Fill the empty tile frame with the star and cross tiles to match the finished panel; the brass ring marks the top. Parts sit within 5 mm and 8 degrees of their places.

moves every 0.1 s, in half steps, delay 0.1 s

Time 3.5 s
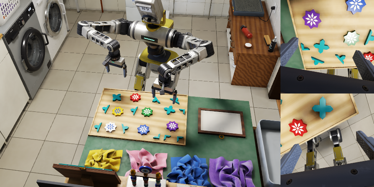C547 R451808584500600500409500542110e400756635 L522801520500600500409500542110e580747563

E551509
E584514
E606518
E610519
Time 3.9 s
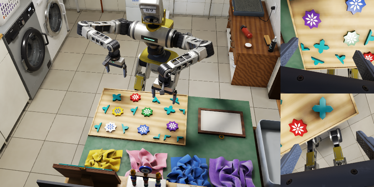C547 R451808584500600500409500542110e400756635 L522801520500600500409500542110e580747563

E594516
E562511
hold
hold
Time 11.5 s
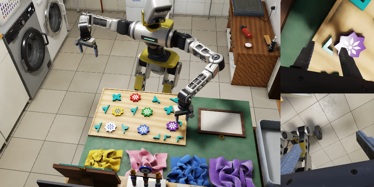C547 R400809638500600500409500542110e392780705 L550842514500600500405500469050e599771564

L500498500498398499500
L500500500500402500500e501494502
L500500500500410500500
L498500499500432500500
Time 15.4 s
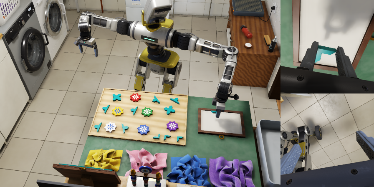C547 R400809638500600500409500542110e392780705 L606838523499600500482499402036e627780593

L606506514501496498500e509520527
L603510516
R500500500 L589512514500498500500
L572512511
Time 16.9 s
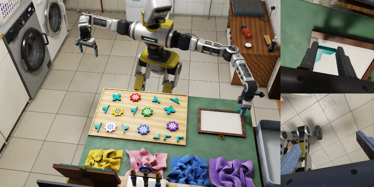C547 R400809638500600500409500542110e392781705 L642841529500600500485500401036e630784600

hold
L499516504500498500500
L498530508
L498528506
L499520502
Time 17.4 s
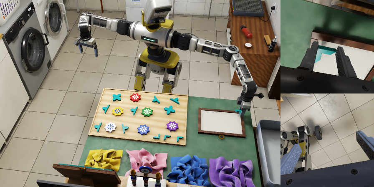C547 R400809638500600500409500542110e392781705 L642845530500600500486500401036e630785601

L500518500
L501520498
L500516500
L500508500498500499510
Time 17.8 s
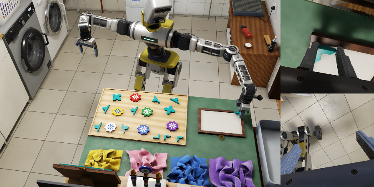C547 R400809638500600500409500542110e392781705 L642849530500600500486500401036e630785600

L500502500498500499509
hold
hold
hold
hold
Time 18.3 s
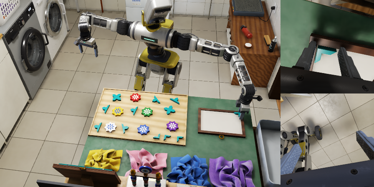C547 R400809638500600500409500542110e392781705 L642850530500600499486499401045e630785601

L500486500
L498470499
L490464497
L477464492502500501483
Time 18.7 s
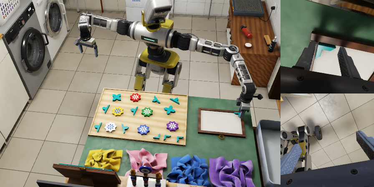C547 R400809638500600500409500542110e392781705 L641846530500600499486499401045e630785601

L457468482
L437474472500498500500
L420480466
L409484463
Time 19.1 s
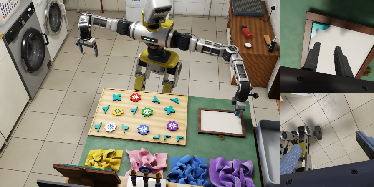C547 R400809638500600500409500542110e392781705 L630840525500600500487500401028e629783598

L403490459
L403496459
L403500459499498502500
L403500459
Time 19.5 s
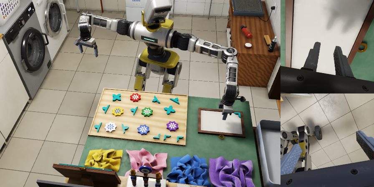C547 R400809638500600500409500542110e392781705 L609838516500600500487500401028e624779588

L403500459e455478444
L403500461e449476443
L403498459500498500500
L405500460
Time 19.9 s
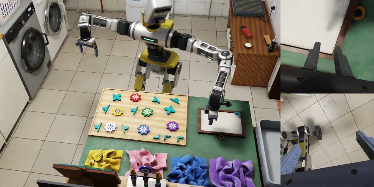C547 R400809638500600500409500542110e392781705 L588838507500600500488500401028e614775576

L405500460
L403500459
L403504459
L407510462498498499500
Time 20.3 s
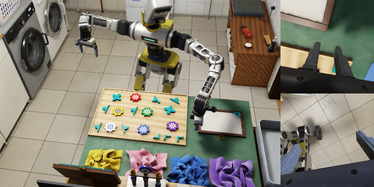C547 R400809638500600500409500542110e392781705 L566838498500600500489500401028e599773564

L418514467
L433514471
L456512480
L474508489
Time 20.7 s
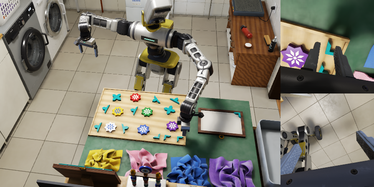C547 R400809638500600500409500542110e392781705 L549841491500600500490500401028e582775556

L489504495499500502500
hold
L500500500
hold
L500502500
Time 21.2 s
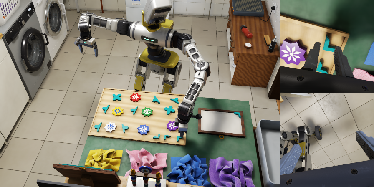C547 R400809638500600500409500542110e392781705 L547842490500600500490500401028e578777555

L502518501
L502534501e493508496
L501536498
L499530498
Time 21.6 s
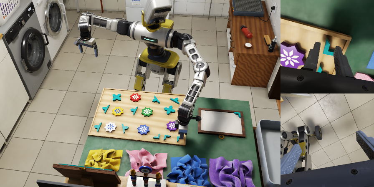C547 R400809638500600500409500542110e392781705 L547847490500600500490500401028e577778555

L500522500
L500512500
L500504500
hold
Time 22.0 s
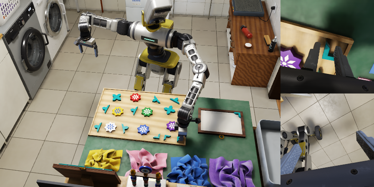C547 R400809638500600500409500542110e392781705 L547851490500600500490500401028e576780554

L500500500500500500472
hold
hold
hold
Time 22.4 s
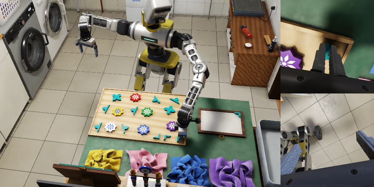C547 R400809638500600500409500542110e392781704 L547851490500600500490500401009e576780554

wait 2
L500486500
L501470502
L508462510
L516464519
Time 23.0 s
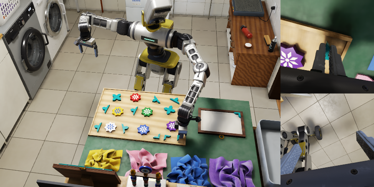C547 R400809638500600500409500542110e392781704 L547846491500600500490500401009e577778555

L530468533
L542474551
L554478567500502500500
L560482575e592488550
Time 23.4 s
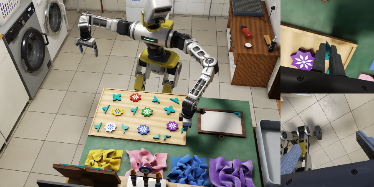C547 R400809638500600500409500542110e392781704 L555840499500600499490499401009e590774559

L564490578502502499500e586494557
L565498580e581506561
L565500580502502501500
L566502578
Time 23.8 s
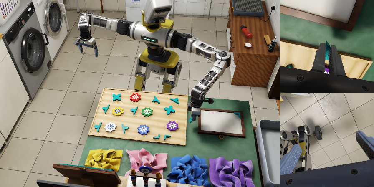C547 R400809638500600500409500542110e392781705 L569838517500600499488499401009e610773572

L566510578
L564518578502502499500
L554524567
L543526553500502500500
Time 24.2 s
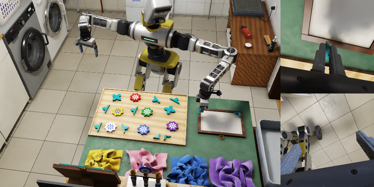C547 R400809638500600500409500542110e392781705 L583841534500600500487500401009e625780590

L530522535500502500500
L519514522
L508508510
hold
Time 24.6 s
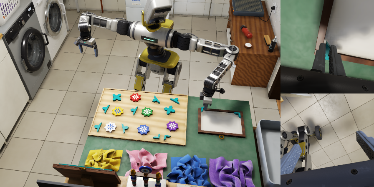C547 R400809638500600500409500542110e392781705 L589845541500600500486500401009e630784600

hold
hold
L502502499
L504506499
L504514501
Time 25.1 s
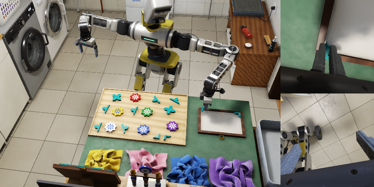C547 R400809638500600500409500542110e392781705 L589845541500600500486500401009e630784600

L502518501
L500518500
L498516499
L498512499
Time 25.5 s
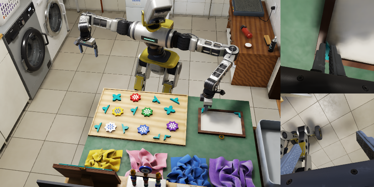C547 R400809638500600500409500542110e392781705 L590849541500600500486500401009e630784600

L500506500500500500510
L500502500500500500509
hold
hold
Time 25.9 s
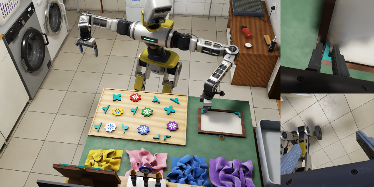C547 R400809638500600500409500542110e392781705 L590850541500600500486500401018e630784600

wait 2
L500484500
L498470501
L490464506500506500500
L479464509500512500510
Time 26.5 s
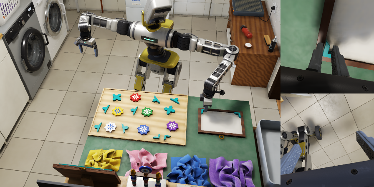C547 R400809638500600500409500542110e392781705 L589847541500600500486500401018e630784600

L458468518500520500500
L437474526500526500500
L420480536500526500500
L408486539500526500500
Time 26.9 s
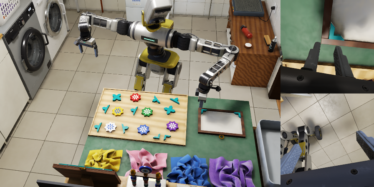C547 R400809638500600500409500542110e392781705 L582841544500600500474500403028e629783598

L404498542502528501500
L406508541502528501500
Re500502500 L418514536500528500500e463474444
L434516530500526500500
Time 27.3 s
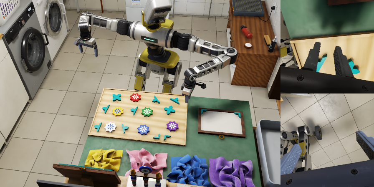C547 R400809638500600500409500542110e392781705 L562839553500600500455500411028e623779587

L455512519499520502500
L474510512501514502500
L488504505
L496500501500502500500
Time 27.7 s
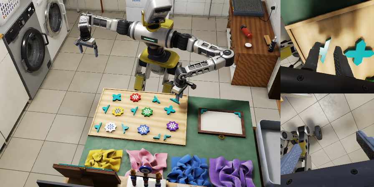C547 R400809638500600500409500542110e392781704 L549842558500600500440500420028e617776579

hold
hold
hold
hold
L500518500500502500500
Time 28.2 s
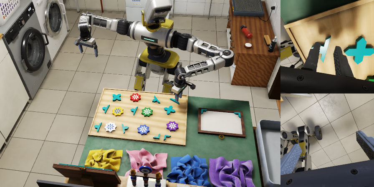C547 R400809638500600500409500542110e392781704 L548842559500600500438500421028e617776578

L502534499
L502538499500502500500
L500532500
L499522502
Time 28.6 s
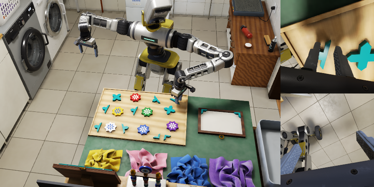C547 R400809638500600500409500542110e392781704 L549849559500600500437500422028e616777578

L500512500
hold
L500502500
L499500502500500500472
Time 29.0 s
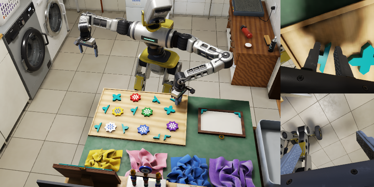C547 R400809638500600500409500542110e392781704 L549851559500600500437500422028e616778577

hold
L500500500
hold
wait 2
L500484500
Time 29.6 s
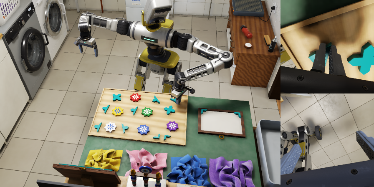C547 R400809638500600500409500542110e392781704 L549851559500600500437500422009e616778577

L501468498500502500500
L504464495500508500500
L509464488500514500500
L519468476500522500500
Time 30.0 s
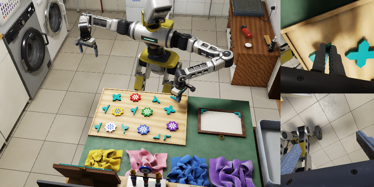C547 R400809638500600500409500542110e392781704 L549845558500600500434500425009e617777578

L528474464500530500500
L537478454500534500500
L541480447500534500500
L542488445501534498500
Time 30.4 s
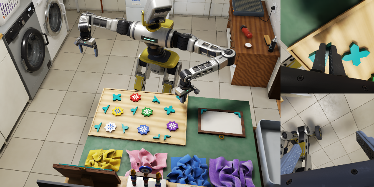C547 R400809638500600500409500542110e392781704 L556839549499600500419499442009e620777582

L542496445501534498500
L544500446500534500500
L544500446500534500500
L544500446498534499500
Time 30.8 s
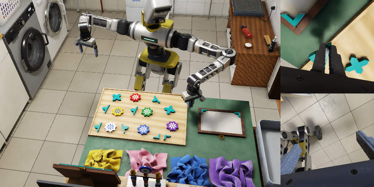C547 R400809638500600500409500542110e392781704 L566838537500600501406500465009e621778583

L542502445498534499500e493492494
L542510445498534499500e491490489
L542518445498534499500
L537524454500534500500
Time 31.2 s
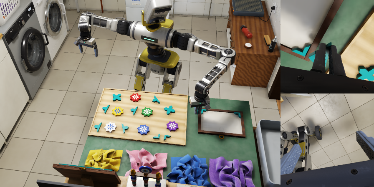C547 R400809638500600500409500542110e392781705 L575839525500600500401500490009e620776582

L529526462500532500500
L519520474498526499500
L511514484498518499500
L504506493501510498500
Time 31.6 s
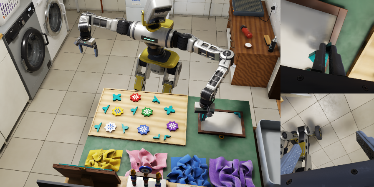C547 R400809638500600500409500542110e392781705 L581844518500600500401500512009e617777579

hold
L500500500500500500500
hold
hold
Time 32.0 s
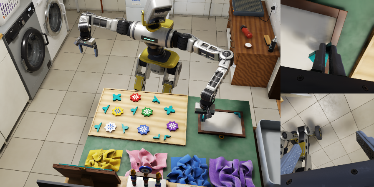C547 R400809638500600500409500542110e392781705 L581845517500600500401500514009e617777578

L499502502
L499506502
L499514502
L500518500
L500520500
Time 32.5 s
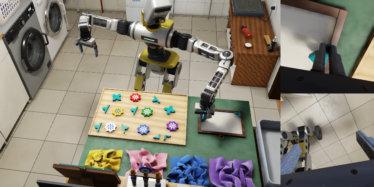C547 R400809638500600500409500542110e392781705 L581846517500600500401500514009e617777578

L500518500
L500512500
L500506500500500500510
L500502500500500500509
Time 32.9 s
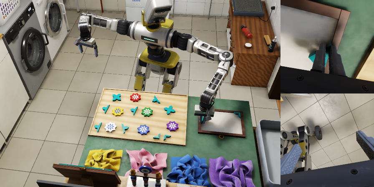C547 R400809638500600500409500542110e392781705 L581850517500600500401500514009e616778578

hold
hold
hold
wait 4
L500486500
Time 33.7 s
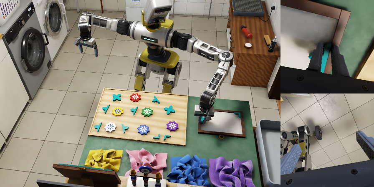C547 R400809638500600500409500542110e392781705 L581850517500600500401500514018e616778578

L498470501500502500500
L491464504500508500500
L478464506500516500540
L455468515500526500540
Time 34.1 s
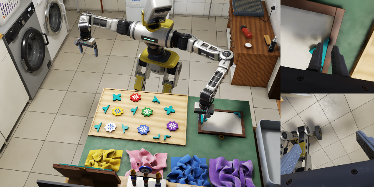C547 R400809638500600500409500542110e392781705 L580844518500600500402500519018e617777578

L434474521500532500540
L416478525500536500516e479482480
L403484529500536500500e465478468
R500500500 L398490530500536500500e458480464
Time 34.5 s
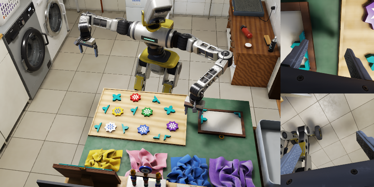C547 R400809638500600500409500542110e392781704 L564839523500600500409500542074e614774576

L398498530500536500500
L398500532502536501500
L398500532501536502500
L398500530499536502500
